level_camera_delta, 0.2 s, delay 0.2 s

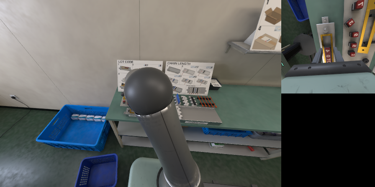R -30 583 425, 0 100 0, 9 0 100, 37. Camera 652, 0 70 71, 100 0 0

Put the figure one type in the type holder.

R533471556
